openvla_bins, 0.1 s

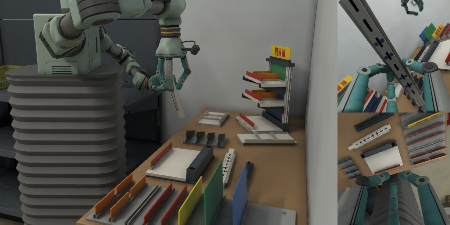R 11 -82 1076, 4 96 27, -94 12 -32, 22, tips 0 -20 146, 16 9 147, -16 9 147. L 14 -125 1485, 59 6 -80, -74 44 -51, 23, tips 0 29 147, 6 -14 140, -6 -13 140. Base. Camera 1260, 0 -97 -25

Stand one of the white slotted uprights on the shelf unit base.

128 128 128 128 128 128 40 128 128 128 128 128 128 128 128 128 137 134 112 124 120 131 15 128 128 128 128 128 128 128 128 128 128 128 128
